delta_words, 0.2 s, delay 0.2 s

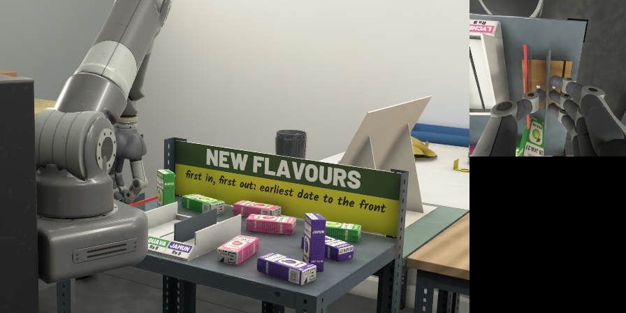R -265 488 1887, -3 100 2, -84 -3 54, 5, tips 0 -16 175, 30 13 178, 0 12 178, -30 12 178. Base. Camera 560, 1 20 98, 100 -3 0

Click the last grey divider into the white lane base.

R right 1 up 2 near 1 close 5t500504499i500495500m500495500r500495500 B500500500
